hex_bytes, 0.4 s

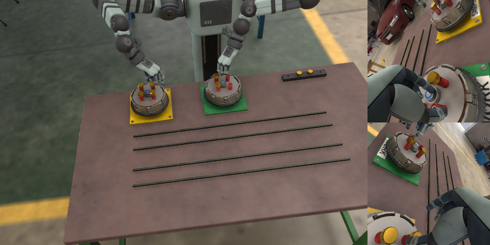R -198 893 950, 0 100 1, 91 1 -41, 35, tips 12 6 105, 12 72 106, 5 36 62, -9 34 55. L 93 929 1020, 0 100 0, 66 0 75, 17, tips 13 -17 104, 14 -57 105, 5 -37 62, -8 -34 55. Base. Camera 1052, -7 78 63, 100 9 0

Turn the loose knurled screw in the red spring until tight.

7EF7F380A8008008008F080080080080080080080080080080080080090C7427FF800800800C348008008007F67AA80B800800800800800800805806802
